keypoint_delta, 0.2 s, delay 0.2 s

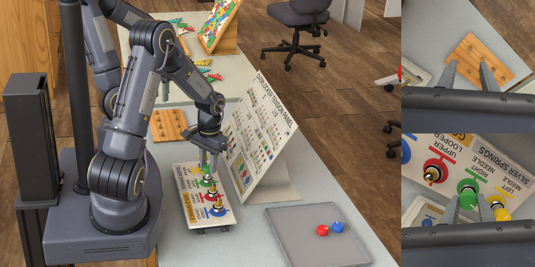R 36 890 1385, 0 100 0, -73 0 69, 31. L -129 798 1697, 0 100 0, -74 0 67, 39. Base. Camera 1839, 1 49 87, 100 -1 0

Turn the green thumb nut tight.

R500499500458501495541501507 L500500500 B500500500
